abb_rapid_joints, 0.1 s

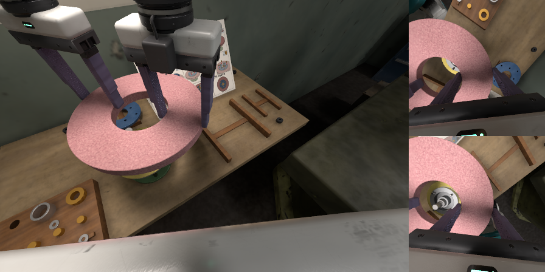R joints 137 7 -112 95 -43 76 94, 368 18 250, -1 0 -100, -36 -93 0, 87. L joints 134 41 -118 99 -59 88 27, 446 216 250, 0 0 -100, 38 92 0, 87. Torso joints 380. Base. Head -5 54. Camera 145 -6 479, 58 -6 -81, -9 -100 0
T_ROB_R: MoveAbsJ [137.2,7.0,-112.1,95.2,-42.8,76.1,93.7], vmax, fine, tool0;
T_ROB_R: g_MoveTo 87.3;
T_ROB_L: MoveAbsJ [133.6,40.9,-118.5,98.8,-58.6,88.3,26.9], vmax, fine, tool0;
T_ROB_L: g_MoveTo 87.2;
Set_torso [380.2];
Set_base [0.0,0.0,0.0];
Set_head [-5.4,54.0];

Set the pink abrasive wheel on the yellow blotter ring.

T_ROB_R: MoveAbsJ [137.9,1.0,-111.2,93.9,-41.0,73.0,101.4], vmax, fine, tool0;
T_ROB_R: g_MoveTo 77.4;
T_ROB_L: MoveAbsJ [134.0,46.1,-119.7,101.5,-61.3,89.2,21.6], vmax, fine, tool0;
T_ROB_L: g_MoveTo 77.2;
Set_torso [381.4];
Set_head [-5.5,54.1];
